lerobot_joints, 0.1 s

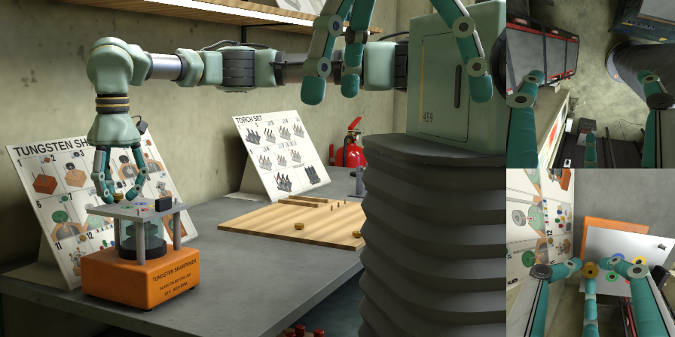R joints 89 30 -86 65 -129 113 60, 620 -237 181, 0 0 -100, -47 88 0, 31, tips 0 -23 147, 20 12 146, -20 12 147. L joints -11 124 28 117 -87 105 -85, 345 359 387, 0 0 -100, 0 -100 0, 142, tips 0 82 147, 71 -41 147, -71 -41 147. Torso joints 449. Base. Camera 537 852 397, -16 -97 -16, -99 16 0
{"right_j1.pos": 88.9, "right_j2.pos": 30.1, "right_j3.pos": -86.4, "right_j4.pos": 65.4, "right_j5.pos": -129.1, "right_j6.pos": 112.8, "right_j7.pos": 60.3, "right_grip.pos": 22, "right_thumb_x.pos": 0.0, "right_thumb_y.pos": -23.2, "right_thumb_z.pos": 146.7, "right_index_x.pos": 20.3, "right_index_y.pos": 11.5, "right_index_z.pos": 146.2, "right_middle_x.pos": -20.2, "right_middle_y.pos": 11.5, "right_middle_z.pos": 146.6, "left_j1.pos": -10.6, "left_j2.pos": 124.1, "left_j3.pos": 28.4, "left_j4.pos": 117.3, "left_j5.pos": -86.8, "left_j6.pos": 105.1, "left_j7.pos": -85.0, "left_grip.pos": 100, "left_thumb_x.pos": 0.0, "left_thumb_y.pos": 82.0, "left_thumb_z.pos": 146.6, "left_index_x.pos": 71.1, "left_index_y.pos": -41.0, "left_index_z.pos": 146.5, "left_middle_x.pos": -71.1, "left_middle_y.pos": -41.0, "left_middle_z.pos": 146.5, "t1.pos": 448.5, "forward.pos": 0.0, "left.pos": 0.0, "turn_left.pos": 0.0}

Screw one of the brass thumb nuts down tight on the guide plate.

{"right_j1.pos": 91.2, "right_j2.pos": 30.1, "right_j3.pos": -91.4, "right_j4.pos": 65.4, "right_j5.pos": -124.0, "right_j6.pos": 109.3, "right_j7.pos": 27.2, "right_grip.pos": 21, "right_thumb_x.pos": 0.0, "right_thumb_y.pos": -23.5, "right_thumb_z.pos": 146.8, "right_index_x.pos": 20.5, "right_index_y.pos": 11.5, "right_index_z.pos": 146.1, "right_middle_x.pos": -20.1, "right_middle_y.pos": 11.4, "right_middle_z.pos": 146.6, "left_j1.pos": -10.6, "left_j2.pos": 124.1, "left_j3.pos": 28.4, "left_j4.pos": 117.3, "left_j5.pos": -86.8, "left_j6.pos": 105.1, "left_j7.pos": -85.0, "left_grip.pos": 100, "left_thumb_x.pos": 0.0, "left_thumb_y.pos": 82.0, "left_thumb_z.pos": 146.6, "left_index_x.pos": 71.1, "left_index_y.pos": -41.1, "left_index_z.pos": 146.5, "left_middle_x.pos": -71.1, "left_middle_y.pos": -41.0, "left_middle_z.pos": 146.5, "t1.pos": 448.5, "forward.pos": 0.0, "left.pos": 0.0, "turn_left.pos": 0.0}
